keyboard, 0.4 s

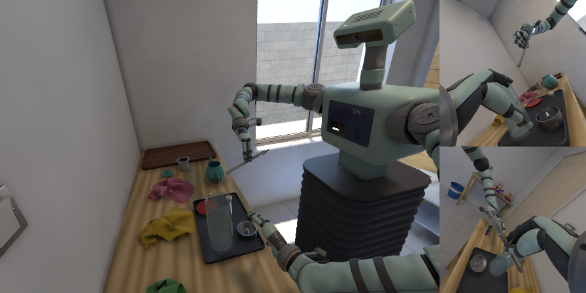R 83 324 638, 7 94 -33, -8 -33 -94, 3, tips 13 33 104, 18 50 106, 3 48 105. L 93 473 454, -29 59 75, 48 77 -42, 81, tips 13 10 103, 18 -89 104, 3 -90 105. Base. Camera 592, -2 39 92, 100 6 0

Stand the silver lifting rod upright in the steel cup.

R> d9 f6 s22 k11 e15 l14 x3
